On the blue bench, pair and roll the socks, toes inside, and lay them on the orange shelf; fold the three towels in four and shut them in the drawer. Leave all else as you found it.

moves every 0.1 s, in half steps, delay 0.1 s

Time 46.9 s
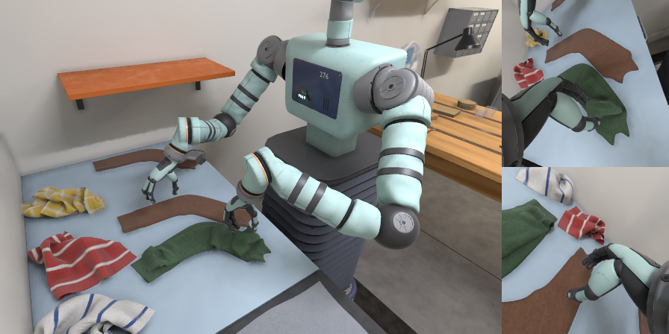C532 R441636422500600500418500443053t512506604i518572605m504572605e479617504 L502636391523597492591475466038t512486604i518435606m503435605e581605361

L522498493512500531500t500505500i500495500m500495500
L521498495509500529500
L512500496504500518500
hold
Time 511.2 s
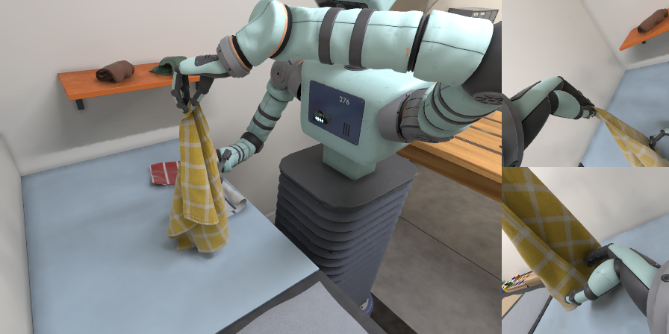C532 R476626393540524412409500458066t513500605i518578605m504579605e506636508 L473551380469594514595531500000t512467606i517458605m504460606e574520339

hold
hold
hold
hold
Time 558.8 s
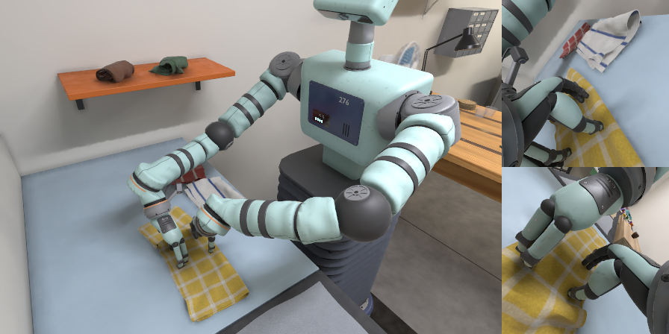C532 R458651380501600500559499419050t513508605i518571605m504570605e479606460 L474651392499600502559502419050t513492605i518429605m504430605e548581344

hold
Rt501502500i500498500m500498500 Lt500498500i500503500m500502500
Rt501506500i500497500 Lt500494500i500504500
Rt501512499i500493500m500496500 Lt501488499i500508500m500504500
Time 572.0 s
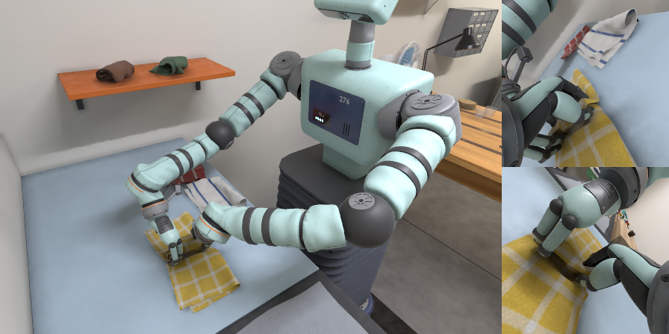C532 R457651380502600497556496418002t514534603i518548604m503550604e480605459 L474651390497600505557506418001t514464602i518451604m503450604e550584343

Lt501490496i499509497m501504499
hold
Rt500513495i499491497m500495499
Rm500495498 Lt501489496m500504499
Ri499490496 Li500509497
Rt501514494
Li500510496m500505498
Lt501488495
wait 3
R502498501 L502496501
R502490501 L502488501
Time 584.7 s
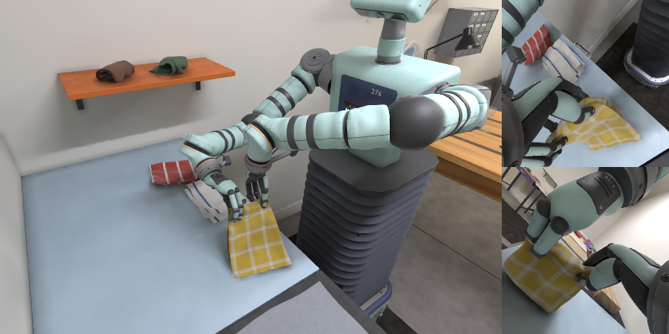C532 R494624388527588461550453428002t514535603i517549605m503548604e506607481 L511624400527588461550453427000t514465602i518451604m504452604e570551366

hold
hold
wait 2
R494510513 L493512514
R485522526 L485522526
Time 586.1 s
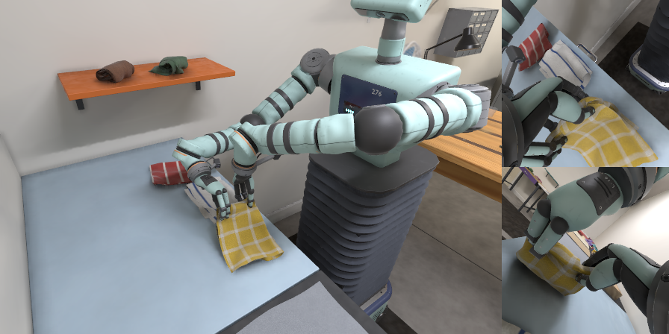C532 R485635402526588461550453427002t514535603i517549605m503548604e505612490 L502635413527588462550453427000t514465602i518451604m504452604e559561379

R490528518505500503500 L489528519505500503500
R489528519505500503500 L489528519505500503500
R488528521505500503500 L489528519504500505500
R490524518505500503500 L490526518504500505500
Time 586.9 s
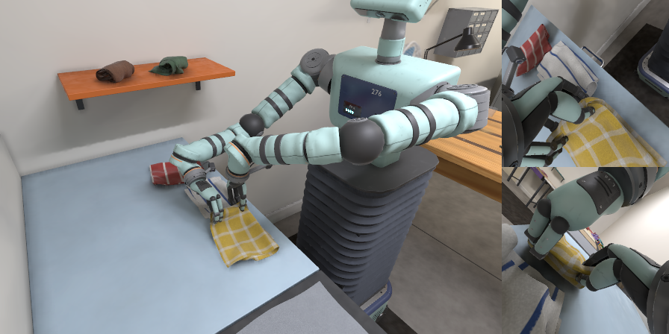C532 R481644408523591466552459425002t514535603i517549605m503548604e505612492 L497644420523591466552459425000t514465602i518451604m504452604e557569384

hold
hold
R503500499
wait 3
R504506498493500495500 L503506499493500495500
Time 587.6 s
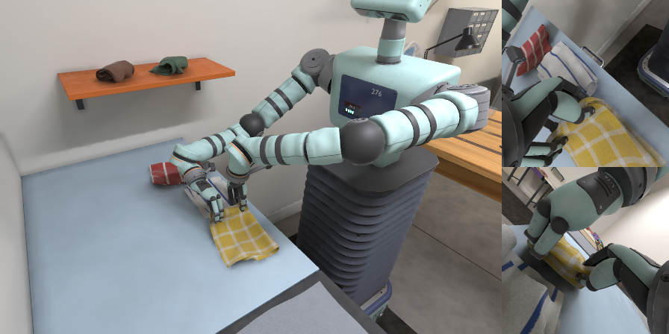C532 R481644408523591466552459425002t514535603i517549605m503548604e505612492 L497644420523591466552459425000t514465602i518451604m504452604e557569384

R505510496488500492500t501513495 L504510498488500492500
R504506498492500494500t500509497i500492497m501497499 L503506499492500494500t500492497i499508497m500503499
Rt499499500i500499499m500502500 L503500499t499502501i499501500m500498501
Rt499490502i501505501m500506501 Lt499511502i500495501m500494501
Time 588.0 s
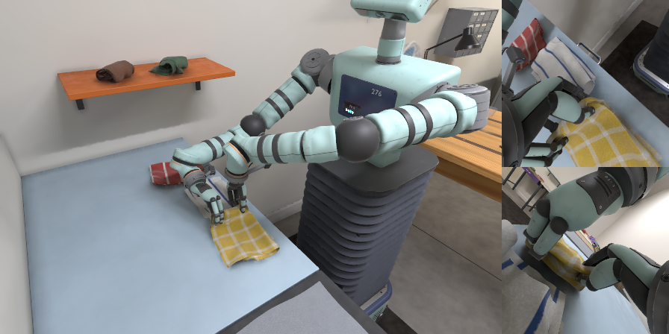C532 R481645407527588461550453427002t514534603i517549605m503549604e506613491 L498645419527588461550453427001t514465602i518451604m504451604e556569387

R503500499t499489502i501506501m500506501 Lt499512502i500494501m500494501
Rt499490501 L503500499
Rt499496500 Lt499504500m500498500
Rt500499500 Lt500501500
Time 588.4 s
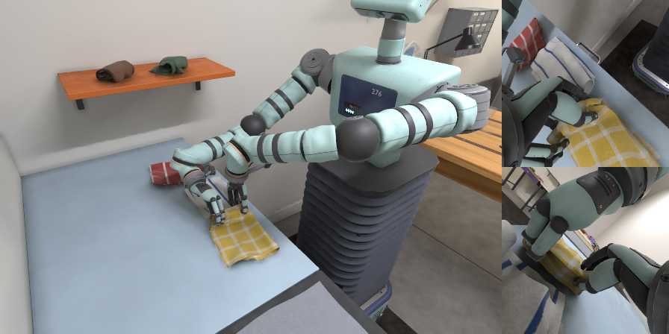C532 R481645407527588461550453427018t513524605i518555606m503555605e506613491 L498645419527588461550453427017t513476604i518446606m504446606e556569386

R503500499t500498500i500502500m500502500 Lt500502500i500498500m500498500
Rt500496500i500504500m500504500 Lt500504500i500496500m500496500
R503498499m500504500 L503500499t500504500i500496500m500496500
hold
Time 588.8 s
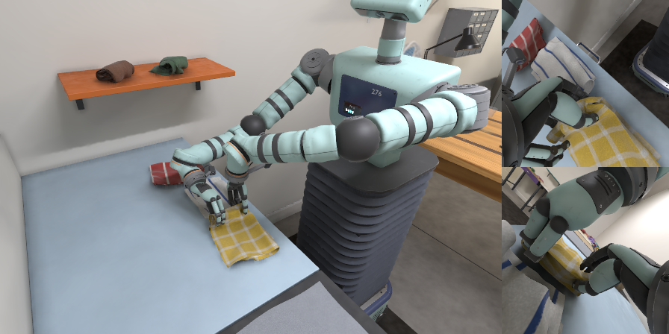C532 R481645407527588461550453427025t512521604i518558606m503558605e506613491 L498645419527588461550453427024t513479604i518442606m504442605e556569386

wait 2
Rt500498500i499502500m500502500 Lt500502500i500498500m500498500
Rt500495500i499505500m500505500 L503500499t500505500i500495500m500495500
Ri500504500
R503500499m500503500
Lm500499500
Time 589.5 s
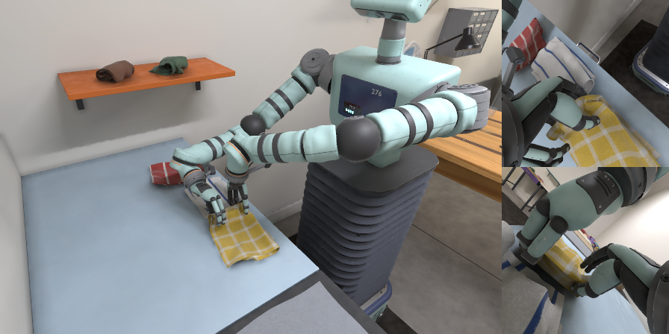C532 R481645407527588461550453427035t512516604i518563606m503564605e506613491 L498645419527588461550453427035t512484604i518436606m503436605e556569386

hold
R502498501 L502498501
R497486508502500501500 L497484508502500501500
R493472514505500503500 L493470514505500503500e498478503
R490464518505500503500 L491466516505500503500
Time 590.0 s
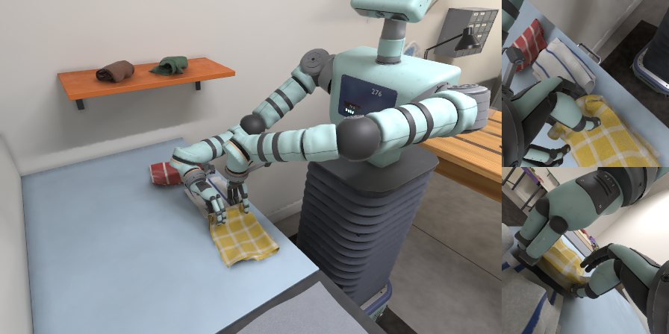C532 R481642408526589462550454427036t512515604i518563606m503564605e504612493 L497642420526589462550454427036t512485604i518436606m503436605e556566387

R490464518505500503500 L491464516505500503500
R491464516505500503500 L490464518505500503500
R493466514505500503500 L493468514505500503500
R496480509 L496480509
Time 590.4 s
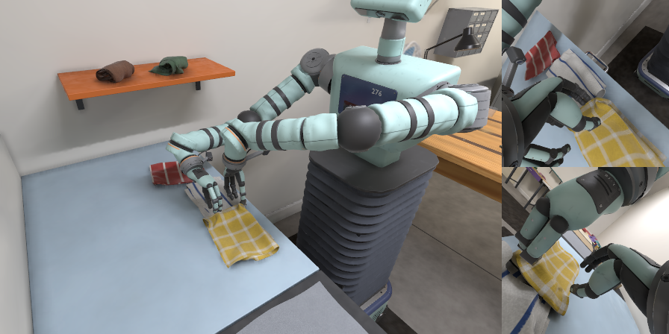C532 R478634412524591466551458425036t512515604i518563606m503564605e501610496 L495634424524591466551458425036t512485604i518436606m503436605e555562387

hold
R502500501
hold
hold
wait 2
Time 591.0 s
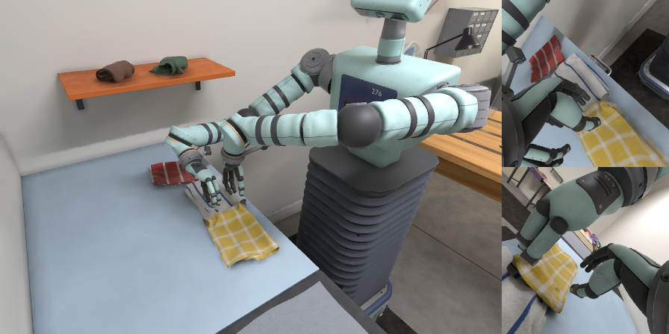C532 R477632413523591467552459425036t512515604i518563606m503564605e501609497 L494632424523591466552459425036t512485604i518436606m503436605e555562387

L504502498
hold
hold
hold
R500490524497510501500 L522480481508500506500
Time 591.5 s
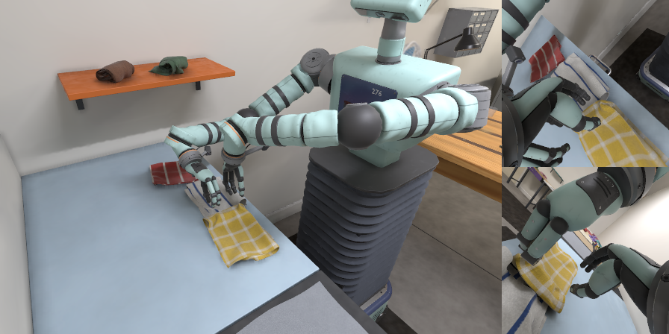C532 R477632413523591467552459425036t512515604i518563606m503564605e501609497 L494632424523591466552459425036t512485604i518436606m503436605e556562387

R496478548496520499500 L546458461515500510500
R497474554495522497500 L555450455518500512500
R497476554493522495500 L556450454518500512500
R495476553493522495500 L552450453516500511500e569474424
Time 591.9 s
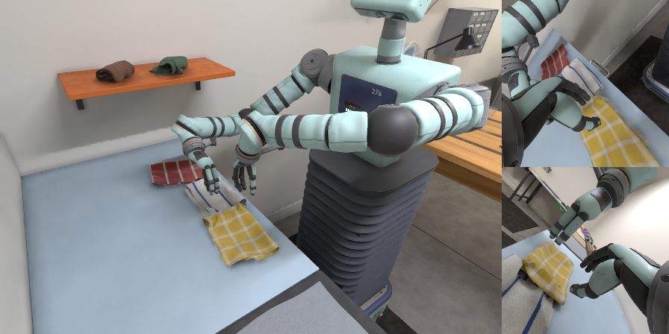C532 R476627424518590459538455419036t512515604i518563606m503564605e503615512 L504622415514596478555474421036t513485604i518436606m503436605e568556367

R497480554495522497500 L551454455518500510500e570480434
R506494555493524495500 L547470457514500507500
R517506553490526493500 L541486458508500506500
R523514552488526492500 L540492459505500503500
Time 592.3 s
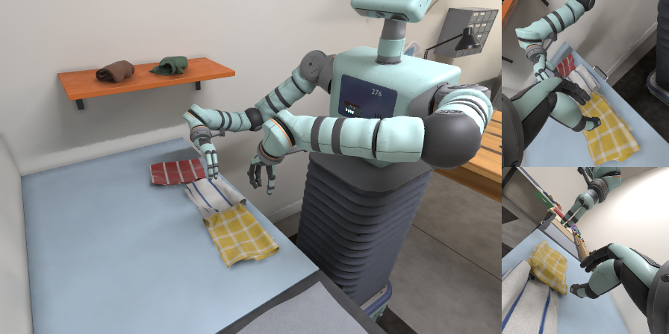C532 R477624435513586452520450416036t512515604i518563606m503564605e510621527 L514615406507599488556486419036t513485604i518436606m503436605e583553355

R524514550487526494500 L539494461506500502500
R524514550488528492500 L539494461508500503500
R522514549488528492500 L537494460507500505500
R522514549488528492500e579532537 L537494460505500503500
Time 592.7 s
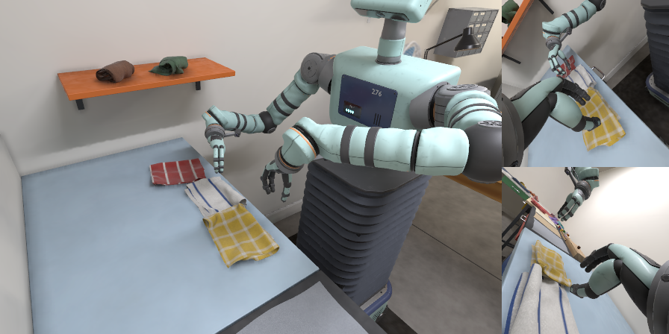C532 R481627446506581442499442419036t512515604i518563606m503564605e525629539 L522614397504600492557491418036t513485604i518436606m503436605e595554348

R524516550488528492500e583530530 L539494461506500502500
R523516552490528493500e585524529 L539494461508500503500
R523514552489526495500 L536494462507500505500
R524514550487526494500 L536496462505500503500
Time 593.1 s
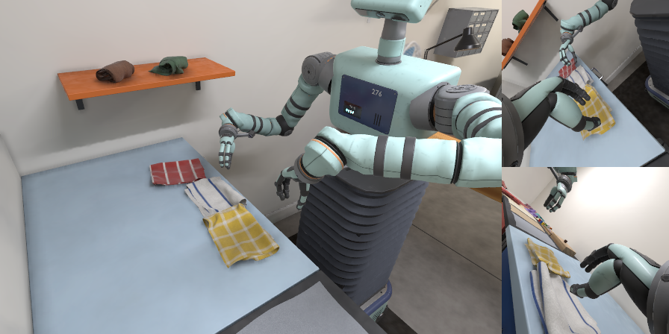C532 R486630458496576435479435426036t512515604i518563606m503564605e545635546 L530612388501600498557497418036t513485604i518436606m503436605e607555343

R522512546490526493500 L537496464505500503500
R512508528495516497500 L522498479
L506500495
R499504502 L500502500
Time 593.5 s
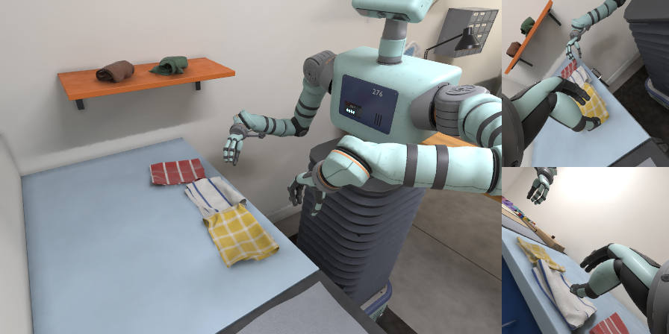C532 R489631464490573432468433433036t512515604i518563606m503564605e556636548 L535611383500600500557500418036t513485604i518436606m503436605e614556342

hold
hold
hold
R514526515493508500500
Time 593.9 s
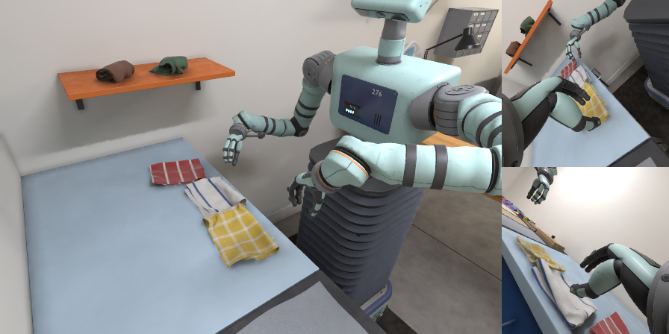C532 R488631464490573432468433433036t512515604i518563606m503564605e556636548 L535611383500600500557500418036t513485604i518436606m503436605e614556342

R526552530484516501500
R531558533482518502500
R531558533483518503500e584494487
R529560532484518501500e569488499
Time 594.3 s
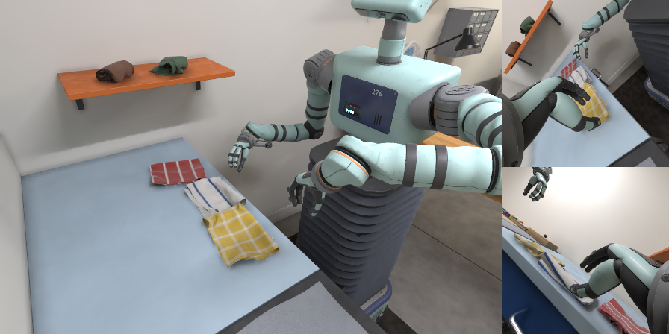C532 R494642471480563425462425447036t512515604i518563606m503564605e576636544 L535611383500600500557500418036t513485604i518436606m503436605e614556342

R528562534483518500500e559488495
R529560532482516502500e551490489
R527558528485516504500e543492483
R513554513491514503500e522502471
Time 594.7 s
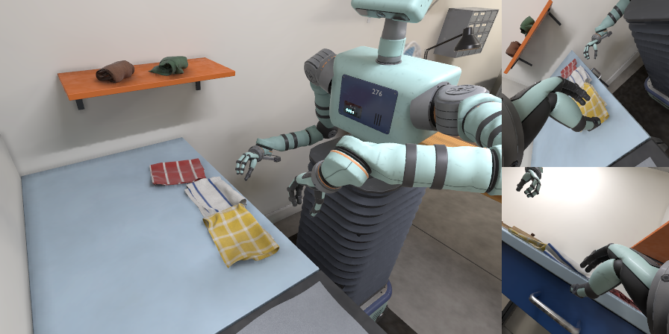C532 R500657478468552421456418464036t512515604i518563606m503564605e588634542 L535611383500600500557500418036t513485604i518436606m503436605e614556342

R501550498495508504500
R496548492495506507500
R494546491495508507500e489510470
R495546489497508505500e485508483
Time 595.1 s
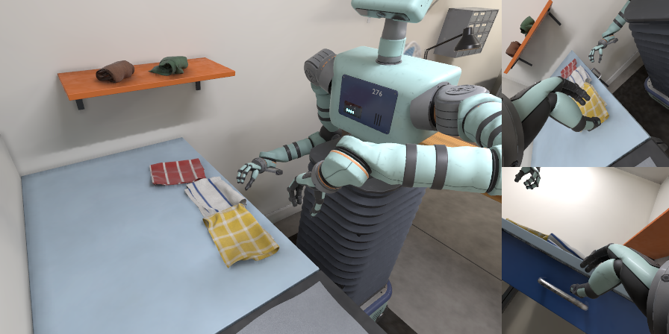C532 R499667476461547421458414470036t512515604i518563606m503564605e587637534 L535611383500600500557500418036t513485604i518436606m503436605e614556342

R496544492497506505500e483508486
R498528496498504503500e490506493
hold
hold
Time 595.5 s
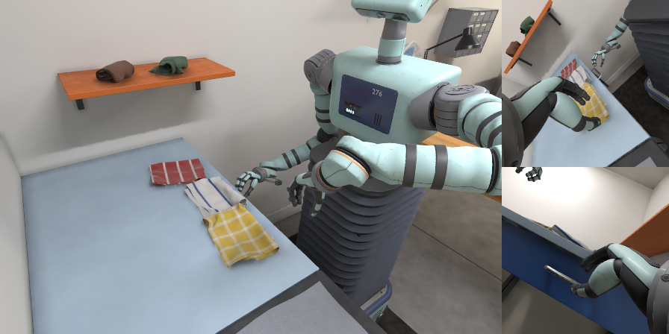C532 R498672475458545421459413472036t512515604i518563606m503564605e585638532 L535611383500600500557500418036t513485604i518436606m503436605e614556342

hold
R495508489e490502500
R488516475e480506494
R485518473
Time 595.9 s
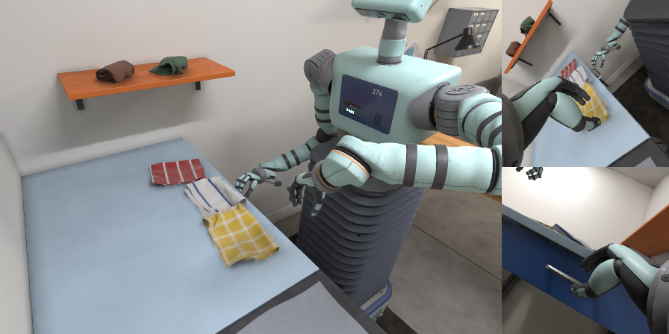C532 R497673472458545421459413472036t512515604i518563606m503564605e582639531 L535611383500600500557500418036t513485604i518436606m503436605e614556342

R486518474
R486516474e477506487
R486516474e478506490
R493510485
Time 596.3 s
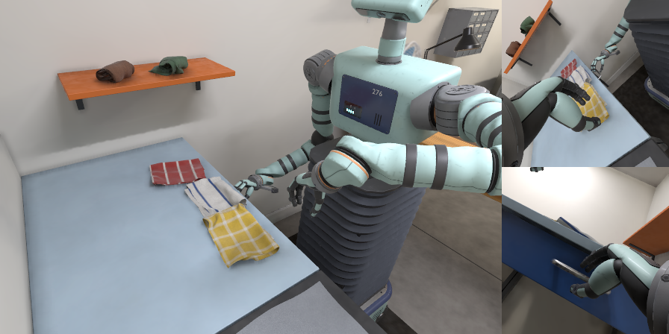C532 R493676466458545421459413472036t512515604i518563606m503564605e577640527 L535611383500600500557500418036t513485604i518436606m503436605e614556342

R498504496
hold
Rt500503500i500496500m500497500
Rt501504500m500498500
Rt501514498i499491498m500495499
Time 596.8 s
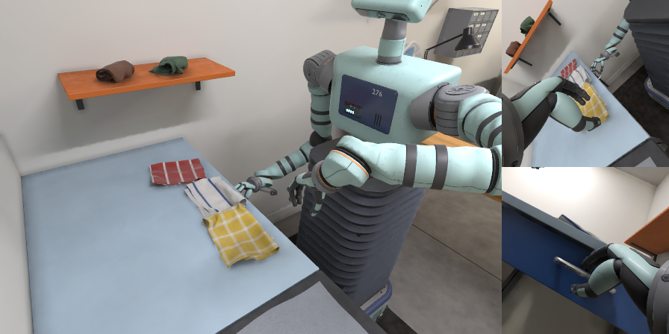C532 R493677465458545421459413472033t512516604i518561606m503563605e577641527 L535611383500600500557500418036t513485604i518436606m503436605e614556342

Rt500502500i500497500m500499500
Rt501509498i500493498m500496499
Rt500498501i500500501m500499501
Rt500501500i500499500m500495500
